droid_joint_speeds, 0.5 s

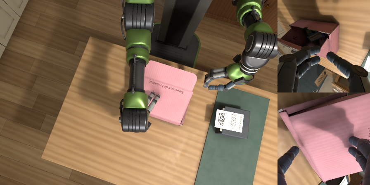R joints -16 38 60 2 -95 -150, 584 -23 109, -60 19 -78, -76 16 63, 100, tips 0 -60 145, 12 57 146, -12 58 146. L joints 3 -12 137 -6 -100 -93, 439 173 179, 36 -54 -76, 22 84 -49, 12, tips 0 14 146, 12 -15 146, -12 -14 147. Torso joints 731. Base. Camera 693 -31 933, -18 -6 -98, -31 95 0

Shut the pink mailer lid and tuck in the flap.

[0.00, 0.00, 0.01, 0.00, 0.00, 0.00, 0.22, 0.000, 0.000, 0.000, 0.000, 0.002, 0.000, 0.000, 0.000, 0.000, -0.41, 0.26, 0.11, -0.32, -0.29, -0.90, 1.00, 0.000, -0.012, -0.006, 0.000, 0.009, -0.003, 0.000, 0.010, -0.005, 0.000, 0.000, 0.000, 0.000]
